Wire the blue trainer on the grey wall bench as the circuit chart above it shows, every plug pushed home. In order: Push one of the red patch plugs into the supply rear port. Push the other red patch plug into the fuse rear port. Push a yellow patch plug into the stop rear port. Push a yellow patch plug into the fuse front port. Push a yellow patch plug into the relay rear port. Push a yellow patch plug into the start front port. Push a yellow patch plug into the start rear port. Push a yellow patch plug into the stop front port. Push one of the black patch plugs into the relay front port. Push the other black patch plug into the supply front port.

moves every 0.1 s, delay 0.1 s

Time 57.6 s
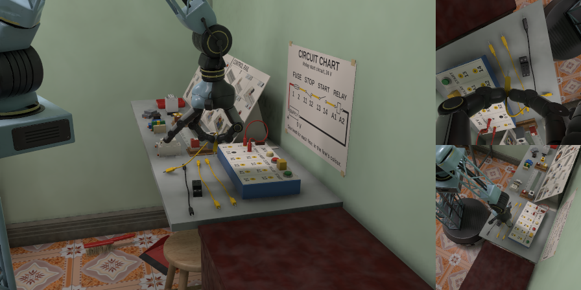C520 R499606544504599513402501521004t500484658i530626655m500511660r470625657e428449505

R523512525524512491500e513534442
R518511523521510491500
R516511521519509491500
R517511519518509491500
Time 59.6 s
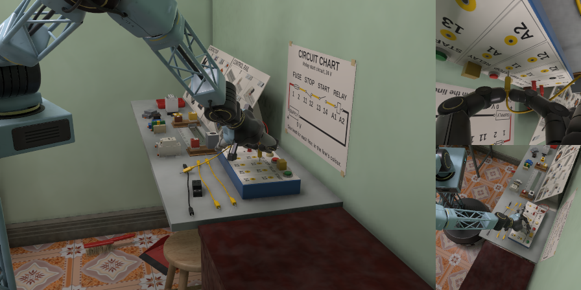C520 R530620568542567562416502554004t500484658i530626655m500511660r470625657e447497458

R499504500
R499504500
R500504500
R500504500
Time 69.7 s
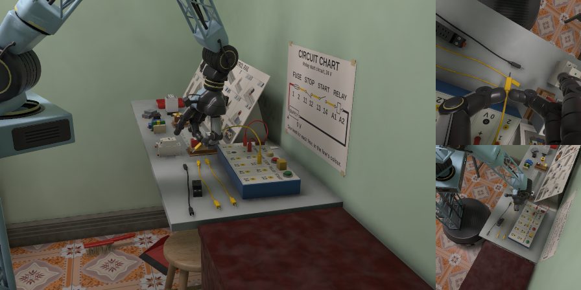C520 R489619588487599506435487575003t500484660i530598675m500510660r470606671e445457536

R511492510514479477500
R511495508516479478500
R510498505515482482500
R508499502514486486500
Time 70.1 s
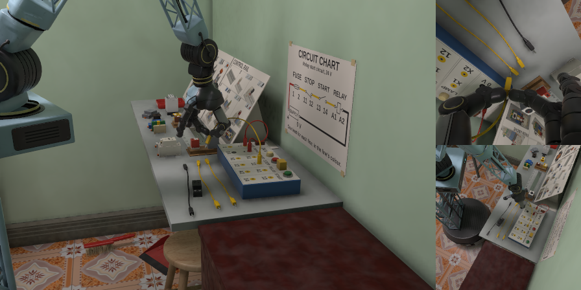C520 R494616593514595526413499550003t500484660i530598675m500510660r470606671e441454527

R508499502513487488500
R510500503514487489500
R512501505514487490500
R515502508513489491500
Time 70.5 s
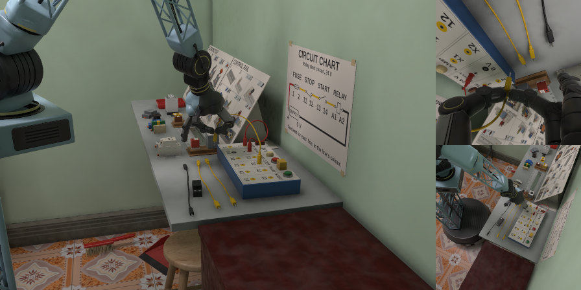C520 R498616596523585547406507532003t500484660i530598675m500510660r470606671e447463506

R519503514510492494500
R520505518506495497500
R518507518504497498500
R512507514
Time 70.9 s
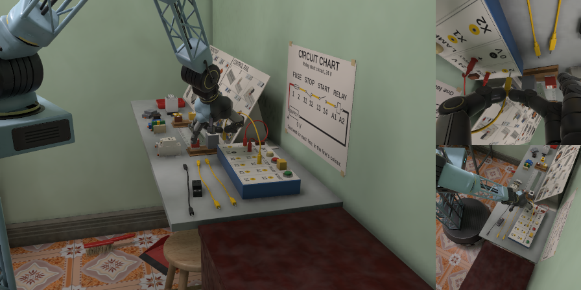C520 R506617602523578559403512523003t500484660i530598675m500510660r470606671e456476496

R507505507
R503502502
hold
hold
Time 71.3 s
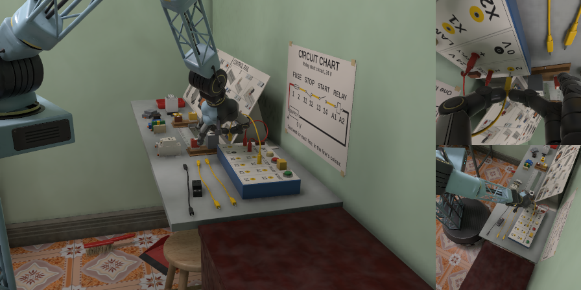C520 R509619605523576560403512522003t500484660i530598675m500510660r470606671e458478497

R500501501
R499503502497500499500
R499503503495500499500
R500502503495500499500
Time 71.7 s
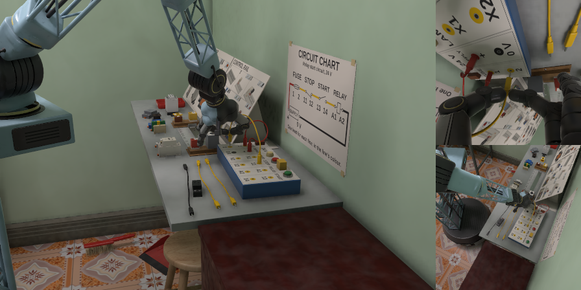C520 R509620606524578557403514522003t500484660i530598675m500510660r470606671e458474503

R501503500497500499500
R500504499
R499504501
R499505501
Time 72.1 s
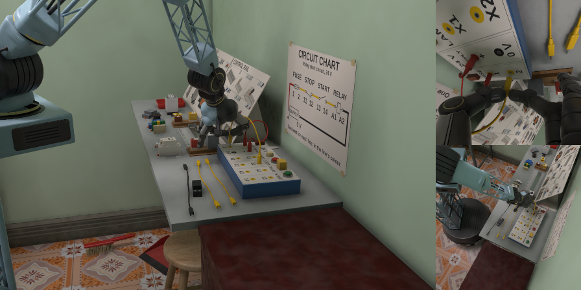C520 R509621606525580555403515521003t500484660i530598675m500510660r470606671e458473508

R500506500
R500507500
R500508500
R500508501
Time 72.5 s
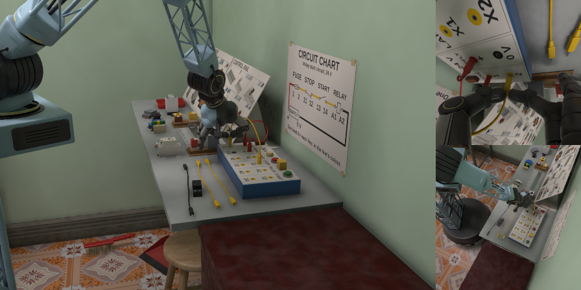C520 R509623606525579555404515521003t500484660i530598675m500510660r470606671e459473509

R499510501
R499513501
R501501501500500500500
R499500501
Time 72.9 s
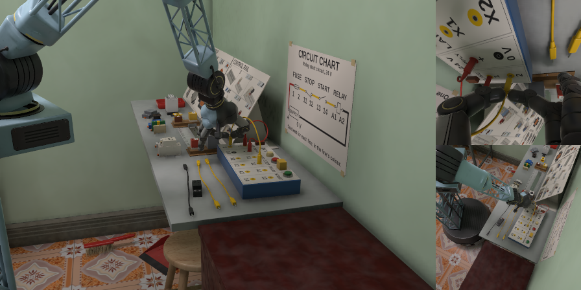C520 R509623605525579555404516521003t500483659i530598675m500509659r470606671e459473510

hold
R499501501500500501500
hold
hold
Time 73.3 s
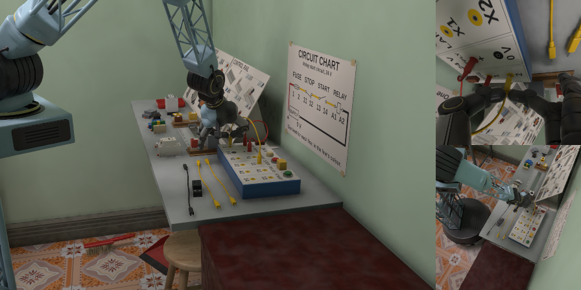C520 R509623606525579555404516522003t500483660i530598675m500509660r470606671e458473510

hold
R499502501
R498502501501500498500
R497504501501500497500
R498506501
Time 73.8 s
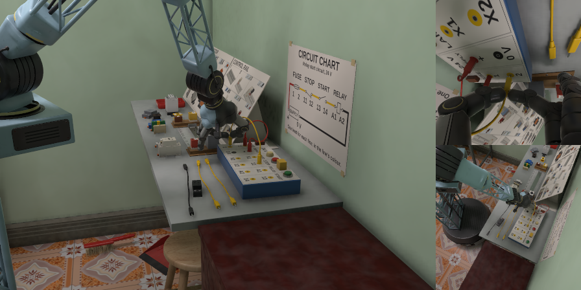C520 R509623606527578556404518522003t500483660i530598675m500509659r470606671e458472512

R499508501
R499510501
R498511501
R498513501
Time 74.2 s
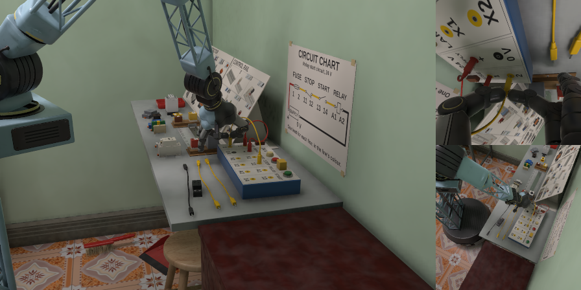C520 R509623605528578556404519522003t500483659i530598675m500509659r470606671e458472513

R499514502
R499513502
R500500501500500500500
R500500502500500501500
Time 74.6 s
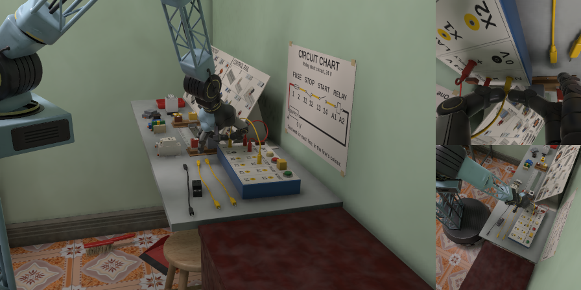C520 R509624605528578556404519522003t500483659i530598675m500509659r470606671e459472514

hold
hold
hold
hold
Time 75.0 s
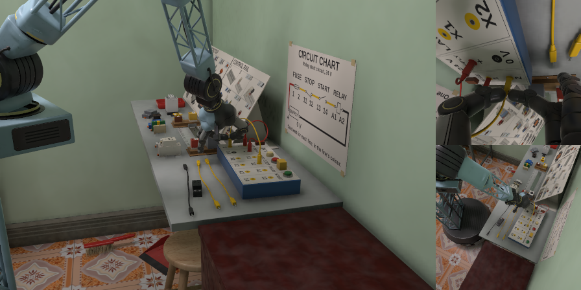C520 R509624605528578556404519522003t500483660i530598675m500509659r470606671e459472513

R500500500500500500500
hold
hold
hold
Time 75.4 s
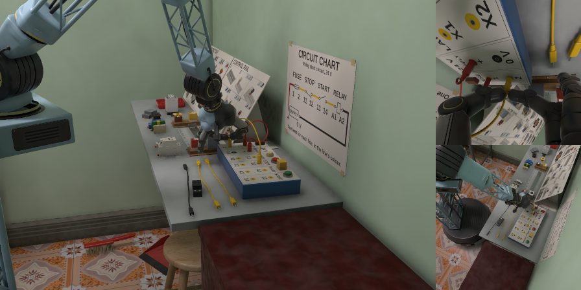C520 R509624605528578556404519522003t500483660i530598675m500509660r470606671e459472514

R500500500
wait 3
Rt500517489
R500501501t500513491i500505497m500483489r500505496
R499501503500500501500t500504495i500514492m500497496
R499502503t500496498i500519488m500509500r500513491
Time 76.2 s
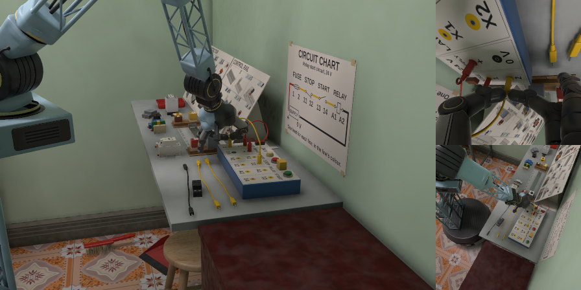C520 R509624605528578556404519522003t500483660i530600674m500509660r470607671e459472513

Rt500494499i500516489m500512501
Rt500493500i500510492m500513502
Rt500493500i500509492m500507501
Rt500496500i500507494m500502500r500505496
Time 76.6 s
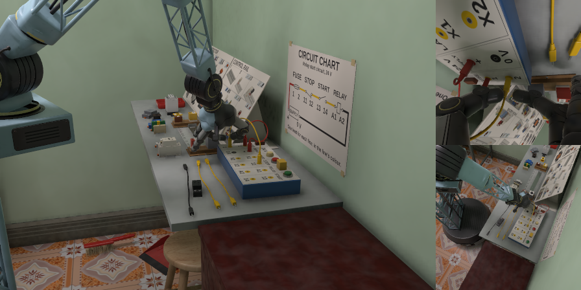C520 R508625606527578556404518522019t500478658i530618662m500520660r470617664e459472514

Rt500499500r500505496
R500499499t500501500m500499500r500505496
R499499498t500502500i500501499r500505495
R497496494
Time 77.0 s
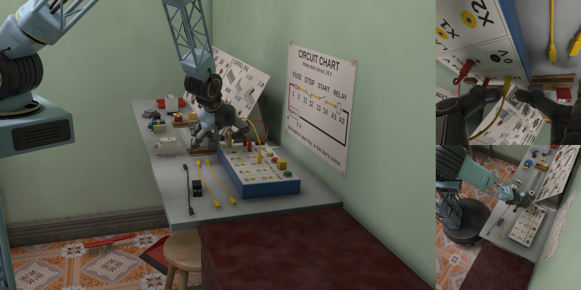C520 R508625606527578556404518522022t500476658i530624657m500521660r470622660e459472513

R494493488
R488487478498500500500
R484482470495501500500
R485480462491502500500
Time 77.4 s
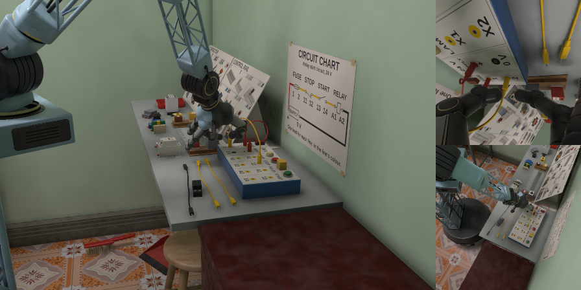C520 R505621598527580554404518522020t500477658i530624657m500521660r470624657e451466508

R491480455487503500500
R504485449483504499500
R516490446480504499500
R522493447479505499500
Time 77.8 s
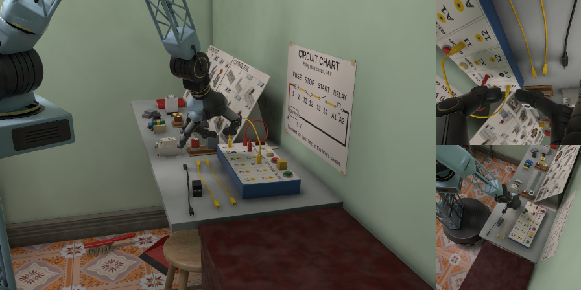C520 R503613578531588536405524522020t500477658i530625657m500521660r470625657e436452515

R523493447480505499500
R523493448480505499500e491491534
R524495446480505499500e497496532
R525498443479506499500e503500535
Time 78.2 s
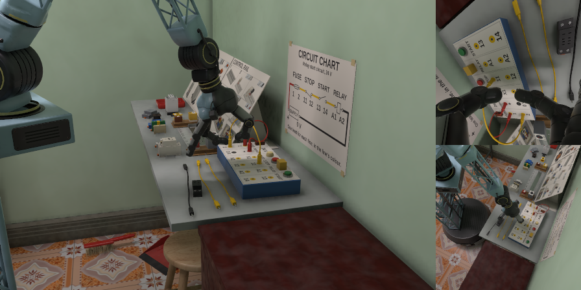C520 R512611555533594508407531520020t500477658i530625657m500521660r470625657e432448527

R525499443479506498500
R525500444480505497500
R524501445481505498500
R522507449482505498500
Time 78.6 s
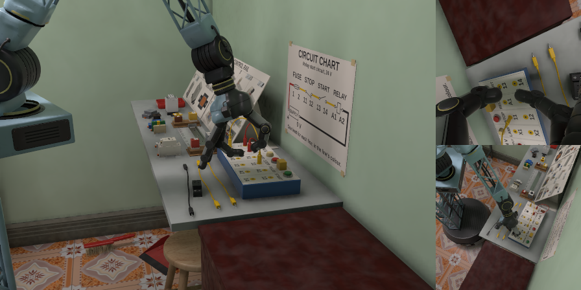C520 R522612529535592480409538516020t500477658i530625657m500521660r470625657e437451539

R520514456485504498500
R514520470489502498500
R508522482493501498500
R504518492496501499500
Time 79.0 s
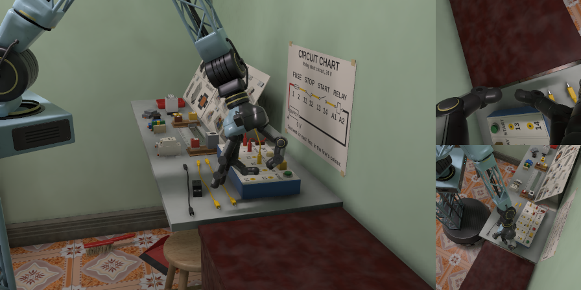C520 R529618512535586463410542513020t500477658i530625657m500521660r470625657e447459548

R502511498
R501505500
hold
hold
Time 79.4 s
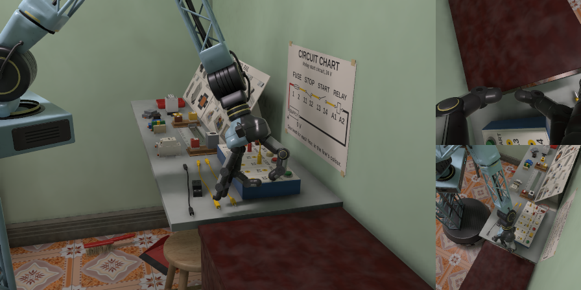C520 R530622511535585461410543513020t500477658i530625657m500521660r470625657e450462551

R500500500
hold
R500503499
R501508498e506506502
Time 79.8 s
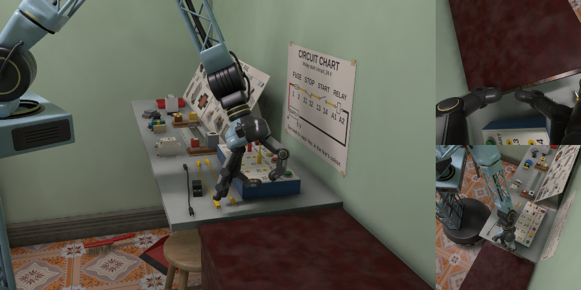C520 R530623511535585461410543513020t500477658i530625657m500521660r470625657e450462551

R501511497500500499500e508508504
R501512497
R499508499
R498504499
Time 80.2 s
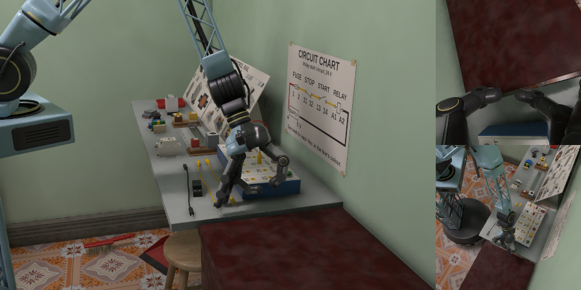C520 R530627510536585461411543513020t500477658i530625657m500521660r470625657e453466553

R491501497
R484500496
R482500496
R485500496
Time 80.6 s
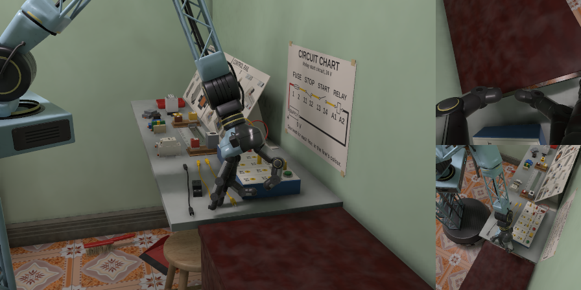C520 R525627509536585461411544513020t500477658i530625657m500521660r470625657e452464553

R491498497
R496495499
R499490500
R500484500
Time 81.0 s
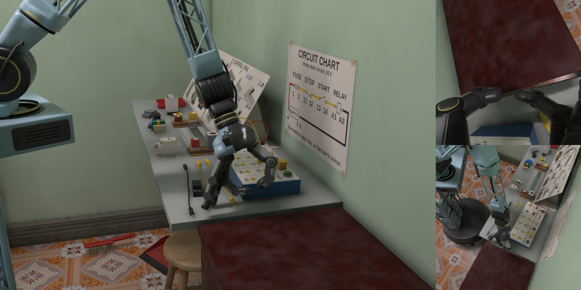C520 R522625508536585461411544513020t500477658i530625657m500521660r470625657e450462552

R499482500
R498484500
R499490500
hold
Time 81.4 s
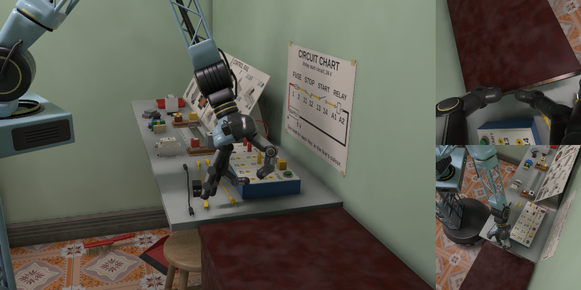C520 R522618508536585461411544513020t500477658i530625657m500521660r470625657e445458553

hold
R492500504498499504500
R482500509497498508500
R474500513496497513500
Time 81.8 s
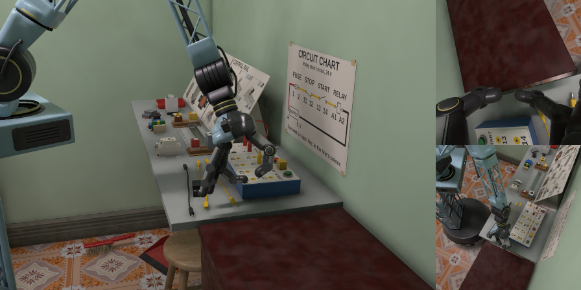C520 R518618510532586459408539510020t500477658i530625657m500521660r470625657e443457552

R470501515494496516500
R467502518494496518500
R462505522492496520500
R459509522491496521500
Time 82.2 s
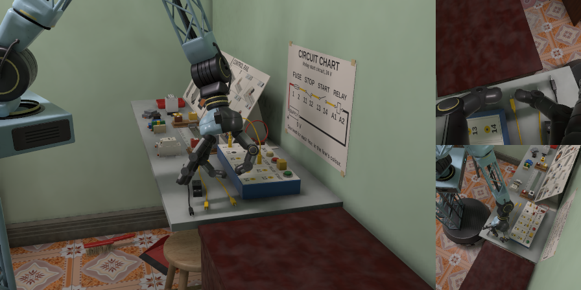C520 R503619517512587452401515502020t500477658i530625657m500521660r470625657e443455548

R465522519493497517500
R476534513495498512500
R487536507497499507500
R494530504
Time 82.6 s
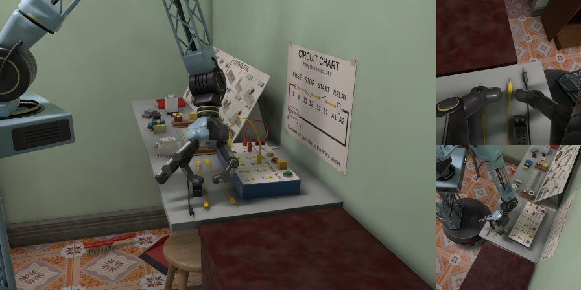C520 R492631523498584446400496497020t500477658i530625657m500521660r470625657e452465554

R497519501500500501500
R499510500
hold
hold
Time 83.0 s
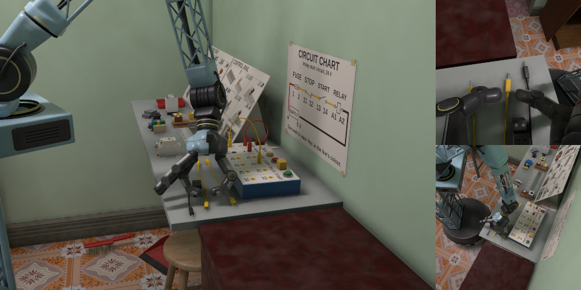C520 R491637524498584445400495497020t500477658i530625657m500521660r470625657e456469556

R499500500
hold
hold
R500502500497500501500
R500504500495500501500
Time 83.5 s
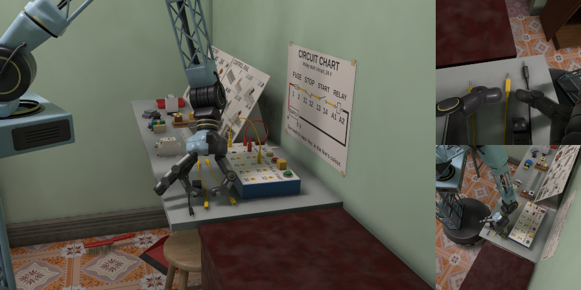C520 R491637523498584445400495497020t500477658i530625657m500521660r470625657e456470557

R501505501494500501500
R500504501494500501500
R500505500
R500506500
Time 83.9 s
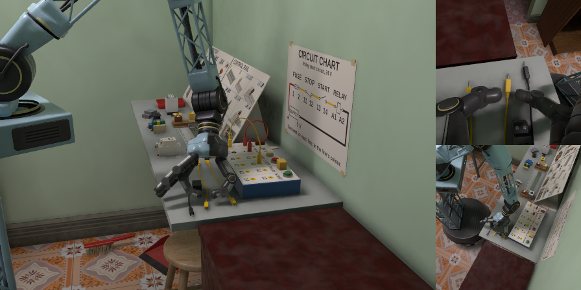C520 R491639524496579439400493498020t500477658i530625657m500521660r470625657e459474561

R500505500
R499505500
R500504500
R500503500
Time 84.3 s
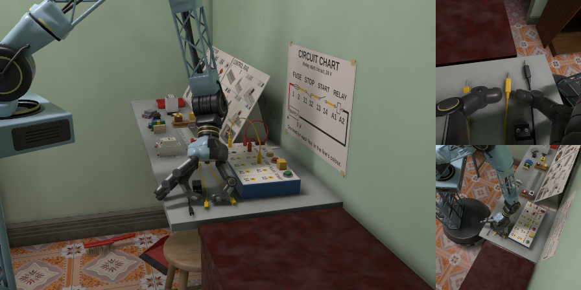C520 R491641523496579438400493498020t500477658i530625657m500521660r470625657e460476562

R500503500
R500503501
Rr500499502
R500500500
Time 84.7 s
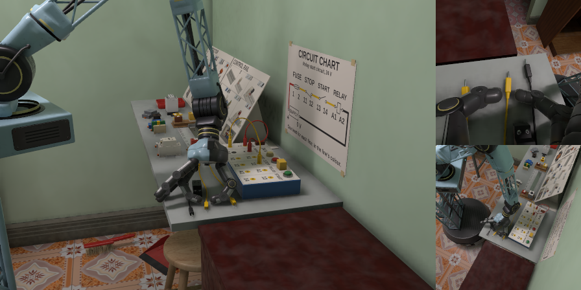C520 R491642523496579438400493498020t500478657i530625657m500521660r470625656e461476562

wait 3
Rt500499501
hold
Rt500503500m500497500r500499500
Rt500505500m500495500
Rm500495500r500500501
Rt500504500m500495500
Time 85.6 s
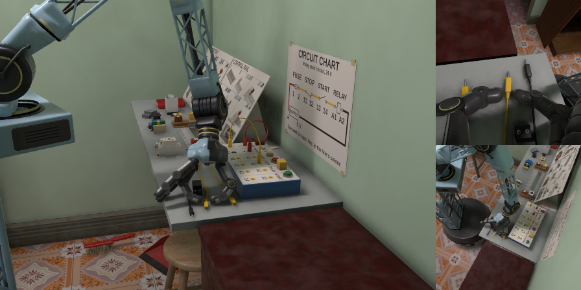C520 R491642523496579438400493498013t500481658i530625657m500517660r470625656e461476562

Rt500503500m500495500r500500501
Rt500503500m500495500
Rt500503500m500495500
Rt500504500m500498500
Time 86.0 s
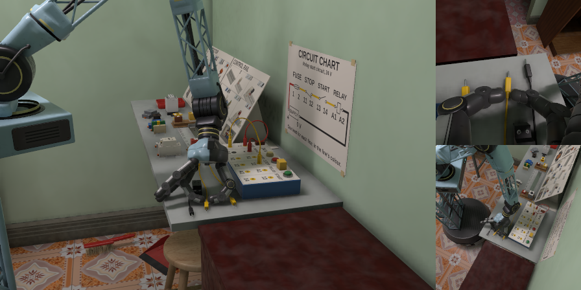C520 R491642523496579438400493498005t500484658i530625657m500512661r470626656e461476562

R500500500t500502498i500498502m500495497r500498502
Ri500495504r500496503
R500499500t500503498i500494505m500494497r500496504
R500496500i500494505m500494497r500495504
R500492500500501500500t500504498i500495504m500493497r500493506
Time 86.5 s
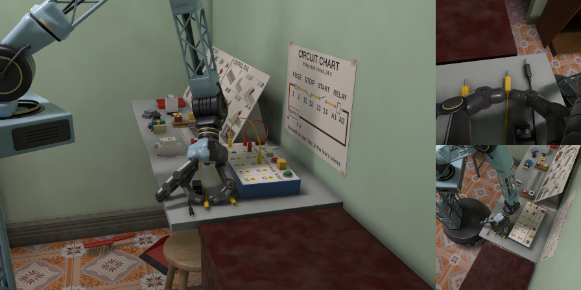C520 R491641524496579438400493498004t500484658i530620661m500511660r470624658e460476562

R500489500t500505498i500495504
R500486500t500505497i500494504m500492496r500493505
R500484500t500506497i500492505m500491495r500493505
R500483500i500492505m500490495r500492506
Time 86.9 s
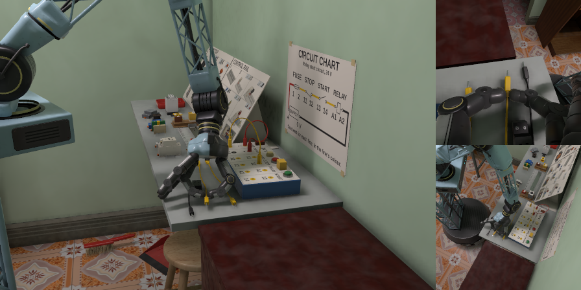C520 R491636524496579439400493498004t500484658i530614665m500511660r470616664e457471560

R500484499t500507496i500492505m500489494r500492505
R500489499i500492505r500492505
R500495500i500492505r500492505
Ri500492504r500492505
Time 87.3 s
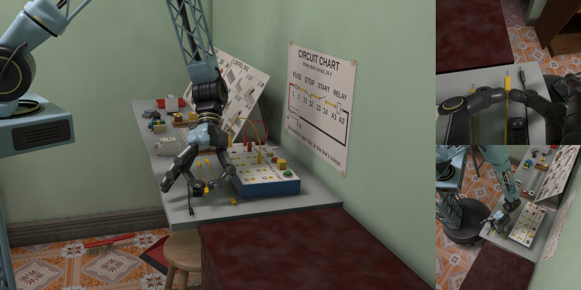C520 R491631523495579439400493498004t500484658i530604671m500511660r470606670e454468558

Ri500492504r500492504
Rr500496502
Ri500513492r500513492
Ri500513493r500513492
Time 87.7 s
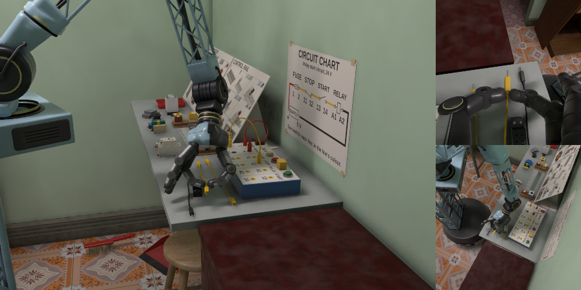C520 R491631524495579439400493499004t500484658i530596675m500511660r470599675e454468558

Ri500513492r500513492
Ri500513491r500512491
Ri500512491r500512491
Ri500510492r500512490
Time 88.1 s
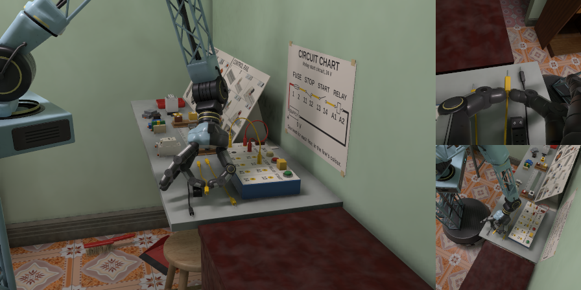C520 R491631524495579438400493499004t500484658i530613665m500511660r470616664e454468558

Ri500507495r500508493
hold
hold
hold
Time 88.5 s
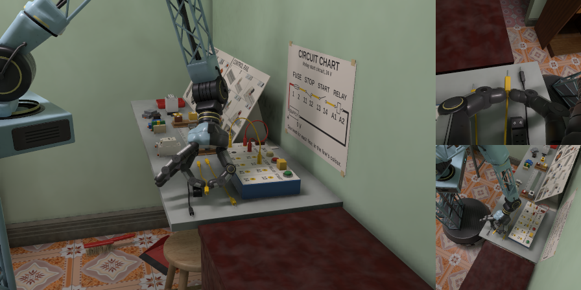C520 R491631524495579438400493499004t500484658i530623658m500511660r470626656e454468558

R492494498501500498500
R483486497503501495500
R472477495506502492500e464468499
R466472493507503490500e452462503
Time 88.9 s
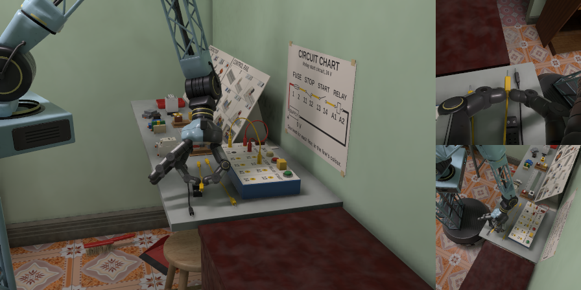C520 R485625522500582442400500500004t500484658i530623658m500511660r470626656e445460558

R463471493507503490500
R464471494507503490500
R465472493507503490500
R469475494506503491500e450473490
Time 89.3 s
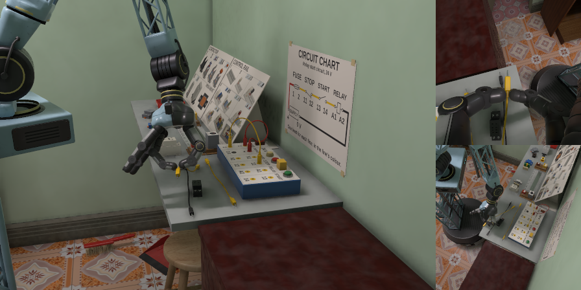C520 R470613520512586451401516505004t500484658i530623658m500511660r470626656e422444555

R482485497503502495500
R495495499
hold
hold
